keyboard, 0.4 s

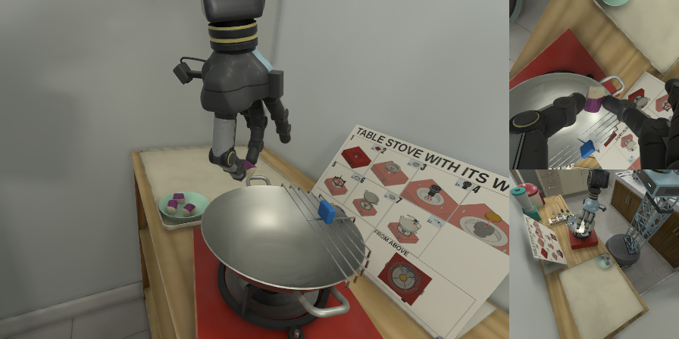R 3 166 406, 17 96 24, 43 -28 86, 21, tips 0 -23 176, 30 100 174, 0 21 178, -30 101 173. Base. Camera 415, 5 41 91, 99 -12 0

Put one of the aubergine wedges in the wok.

> d11 r6 s22 i2 q12 x15
